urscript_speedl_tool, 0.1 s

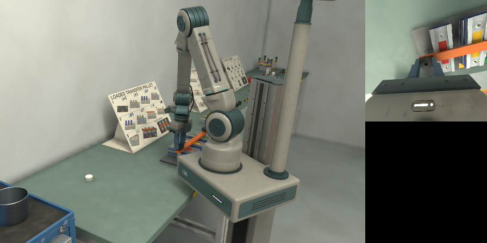R 25 597 1381, 0 100 0, 61 1 79, 31. Base. Camera 691, 2 33 94, 100 -7 0

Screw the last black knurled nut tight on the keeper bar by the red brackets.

speedl(in_tool([-0.004, 0.001, 0.001, 0.04, 0.01, 2.09]), a=5)
rq_move(206)
set_base([0.000, 0.000, 0.00])
